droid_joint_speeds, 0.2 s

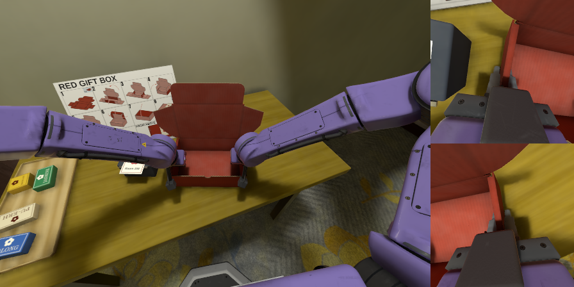R joints 139 26 30 125 -91 -50 117, 492 -172 36, 46 -8 -88, -17 -98 0, 14. L joints 133 13 36 113 -85 -39 96, 524 71 33, 45 -8 -89, -17 -99 1, 14. Torso joints 635. Base. Camera 128 -13 568, 66 -11 -75, -16 -99 0

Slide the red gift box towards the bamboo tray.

[0.01, 0.00, -0.02, 0.27, -0.25, -0.07, 0.39, 0.89, 0.06, -0.01, -0.01, 0.29, -0.32, -0.03, 0.44, 0.89, -0.003, 0.000, 0.000, 0.00]
